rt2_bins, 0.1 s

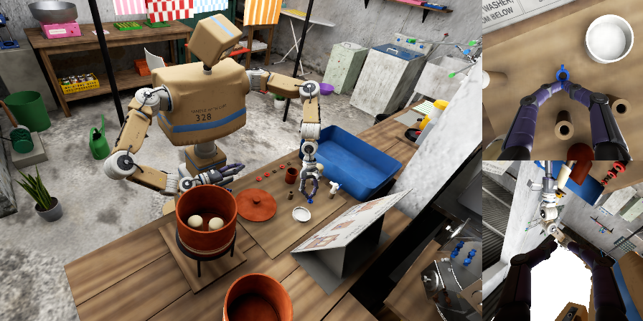R 364 -30 174, 14 98 16, -85 20 -48, 15, tips 0 -17 146, 0 15 147. L 570 233 30, 41 -11 -91, -27 -96 0, 0, tips 0 7 145, 0 -7 146. Base. Camera 1002 -544 907, -59 48 -65, 57 82 9

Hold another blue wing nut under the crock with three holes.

0 128 128 128 128 128 128 224 128 128 128 128 128 128 128 128 128 128 128 128 255 128 128 128 128 128 128 128 128 128
